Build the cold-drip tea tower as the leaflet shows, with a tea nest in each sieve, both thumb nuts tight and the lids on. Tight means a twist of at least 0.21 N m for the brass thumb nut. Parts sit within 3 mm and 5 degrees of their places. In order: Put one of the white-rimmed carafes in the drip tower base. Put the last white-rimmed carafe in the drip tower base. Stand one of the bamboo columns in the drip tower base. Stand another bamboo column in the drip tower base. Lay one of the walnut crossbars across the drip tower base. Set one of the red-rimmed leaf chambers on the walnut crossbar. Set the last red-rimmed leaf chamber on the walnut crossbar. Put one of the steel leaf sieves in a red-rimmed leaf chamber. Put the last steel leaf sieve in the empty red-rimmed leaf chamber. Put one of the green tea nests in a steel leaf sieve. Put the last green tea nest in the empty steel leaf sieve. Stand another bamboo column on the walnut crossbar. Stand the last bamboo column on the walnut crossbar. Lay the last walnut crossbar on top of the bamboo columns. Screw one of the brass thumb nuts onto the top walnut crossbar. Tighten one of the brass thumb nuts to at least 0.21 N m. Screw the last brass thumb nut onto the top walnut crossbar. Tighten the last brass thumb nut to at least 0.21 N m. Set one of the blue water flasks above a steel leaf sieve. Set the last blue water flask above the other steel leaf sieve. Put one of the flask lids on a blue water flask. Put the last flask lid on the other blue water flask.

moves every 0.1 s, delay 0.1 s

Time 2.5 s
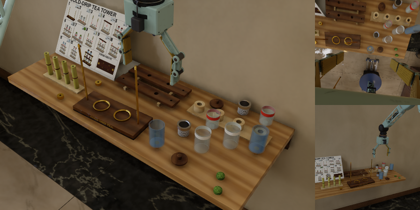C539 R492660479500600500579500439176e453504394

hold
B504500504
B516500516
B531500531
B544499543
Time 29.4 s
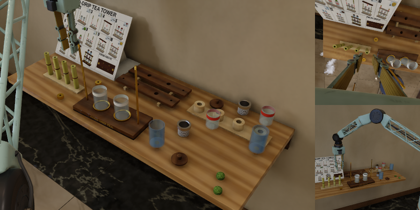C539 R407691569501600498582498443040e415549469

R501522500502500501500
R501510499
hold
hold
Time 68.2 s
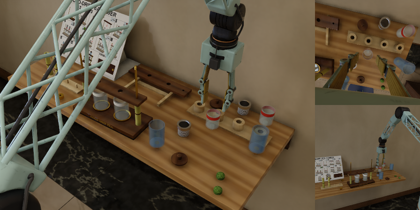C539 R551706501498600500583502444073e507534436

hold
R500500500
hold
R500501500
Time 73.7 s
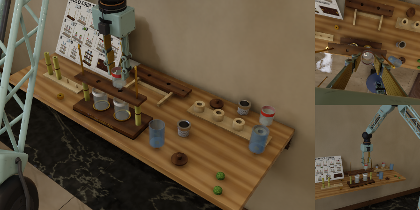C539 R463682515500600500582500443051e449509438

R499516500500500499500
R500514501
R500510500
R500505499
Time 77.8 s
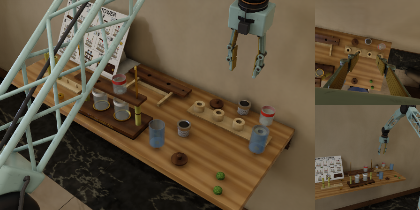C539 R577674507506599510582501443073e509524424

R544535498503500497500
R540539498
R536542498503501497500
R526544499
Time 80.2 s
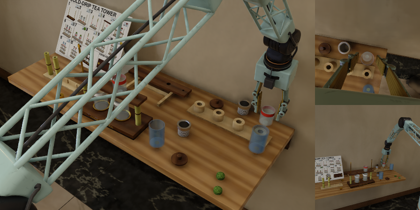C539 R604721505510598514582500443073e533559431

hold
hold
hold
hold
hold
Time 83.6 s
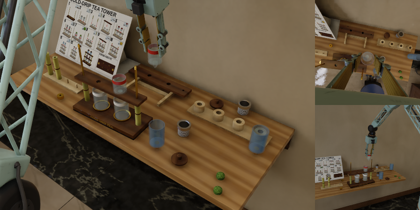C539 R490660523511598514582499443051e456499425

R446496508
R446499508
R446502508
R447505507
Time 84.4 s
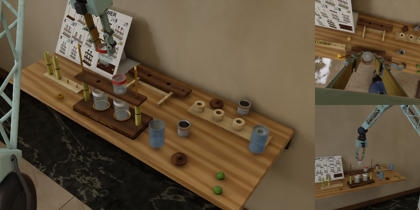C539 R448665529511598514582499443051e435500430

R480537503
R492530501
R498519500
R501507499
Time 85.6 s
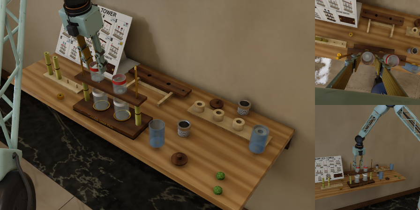C539 R440685530511599513582499443051e430511442

R500510500
hold
R500501500
hold
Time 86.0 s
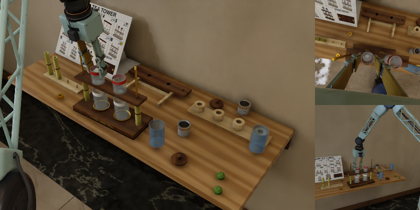C539 R440689530511598514582499443051e430513445

hold
hold
R500501500500500500516
hold
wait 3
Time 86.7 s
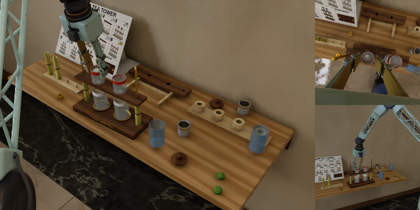C539 R440689530511598514582499443067e430514445

R500499500
hold
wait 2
R500494500
R500486500
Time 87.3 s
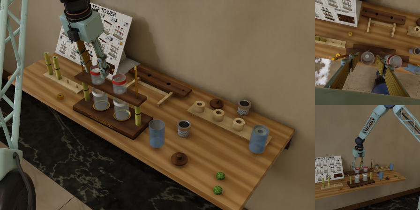C539 R440689530511598514582499443067e430513445

R501474500
R504468500
R516471502499500501500
R530481503498500501500
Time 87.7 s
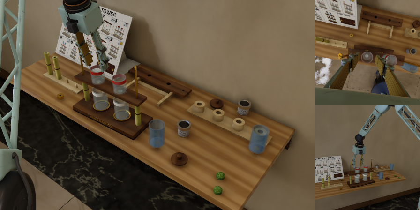C539 R441677530511598514582499443067e431507438

R544495505497500502500
R551502505498500502503
R555509505498500501500
R554511503498500501500
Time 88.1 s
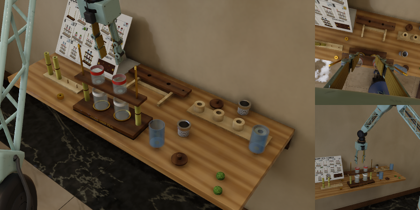C539 R457675532508599511582500443067e441508439

R554513497
R553513492499500500500
R550513485499500500500
R548514479499501500503
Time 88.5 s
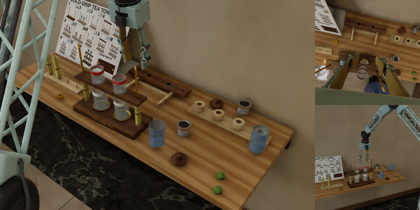C539 R481680530506599508583500443070e456513441

R546513472499501500500
R543512468498500501500
R540513465
R537514463498500500503
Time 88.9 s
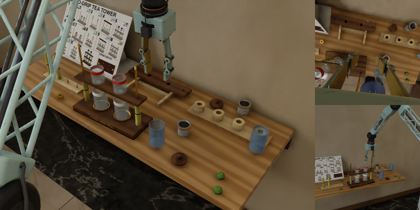C539 R500686519503600506582501443073e470515438

R534519463497500500500
R532525465497500501500
R528534470497501501500
R523540474497501500500
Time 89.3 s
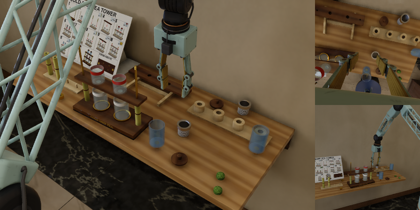C539 R517696502501600504582501443076e485519435

R516544483497500500500
R509542490
R504532496
R500519498499500499500
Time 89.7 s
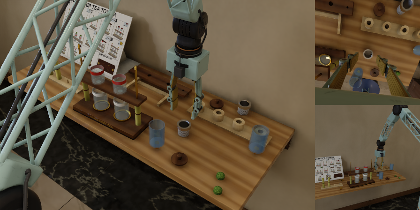C539 R523714495499600500582501443076e493530441

R500507500
hold
R500500500
hold
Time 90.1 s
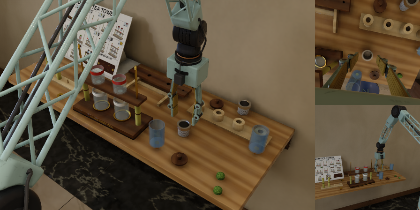C539 R523717495500600500582500443076e493531442

R500501500
R500505500
R500511500
R500517500
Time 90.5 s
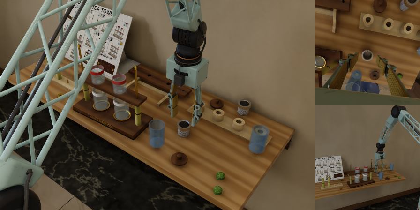C539 R523718495500600500582500443076e493532442

R500520500
R500516500
R500510500
R500504500
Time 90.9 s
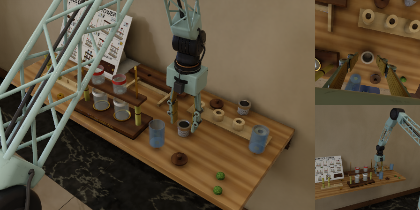C539 R523726495500600499582500443076e495538446

hold
hold
R500499500501500500467
hold
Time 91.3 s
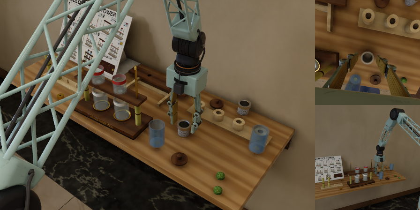C539 R523726495500600500582500443076e495538446

R500500500500500500500
hold
hold
hold
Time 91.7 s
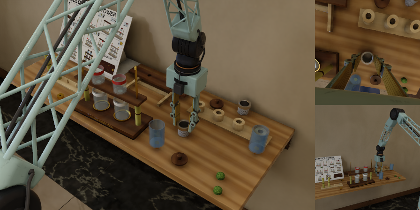C539 R523726495500600500582500443053e496538446

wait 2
R500494500
R500485500
R499471500
R497461502
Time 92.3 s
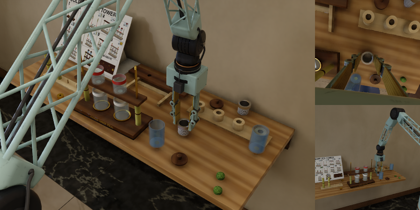C539 R523723495500600500582500443053e495536445

R494452506
R491449509
R486450514
R482453519
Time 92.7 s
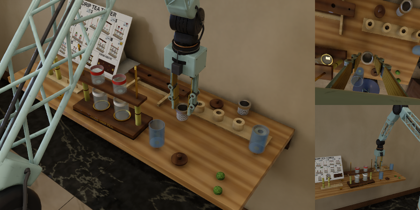C539 R521704497501600501582500443053e488523437

R477458524
R473462528
R468468531
R466472534
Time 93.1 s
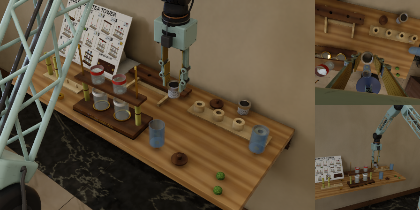C539 R510684509501600500582499443053e475513434

R464474533
R462475529
R458475522
R456474515
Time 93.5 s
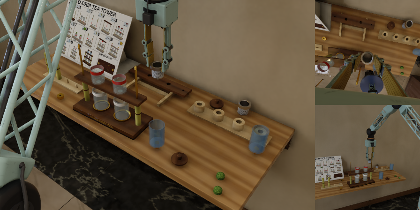C539 R496673520501600499582499443053e466512436

R454475502
R454477491
R456486482
R460495479
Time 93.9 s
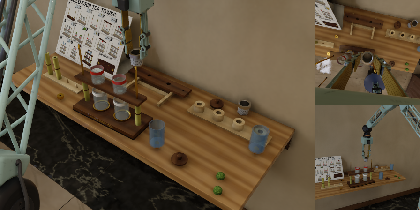C539 R477663522501600501582499443053e454504432

R471511482
R482522488
R492524495
R498517499
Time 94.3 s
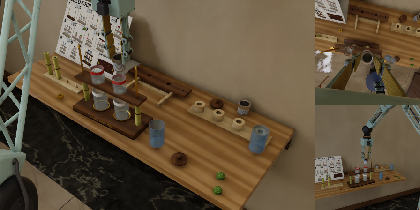C539 R463666515501600501582499443053e447501430

R500509500
hold
hold
hold
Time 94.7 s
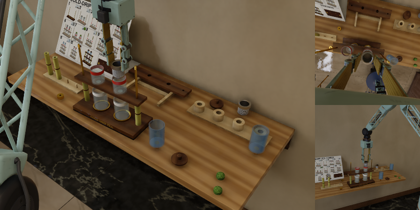C539 R463671515500600500582500443053e448503432

R500504500
R500509500
R500515500
R500517500501500500500
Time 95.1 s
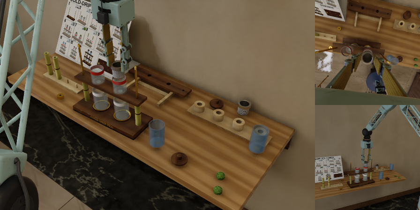C539 R463673515500600500582500443053e448505434

R500519500
R500519499
R500515500
R500509500
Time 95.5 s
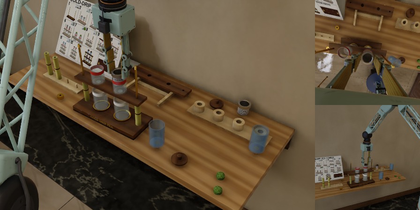C539 R463681515500600501582500443053e449508437

R500504500
hold
hold
hold
R500500500500500500516
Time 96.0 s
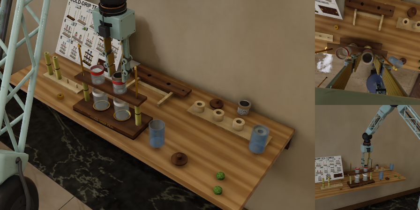C539 R463683515500600501582500443053e449509438

hold
hold
hold
hold
hold
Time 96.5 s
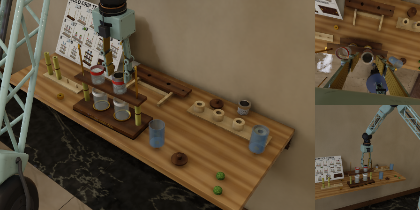C539 R463683515500600501582500443069e449509438

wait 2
R500494500
R500485500
R501471500
R504460500501500499500
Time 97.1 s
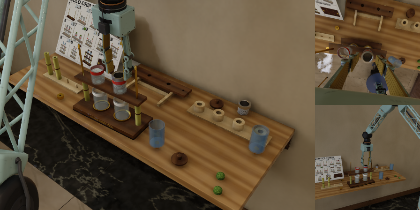C539 R463677515500600501582501443069e448506435

R512452501
R522453502501500499500
R535463504501500499500
R545473504501500499500
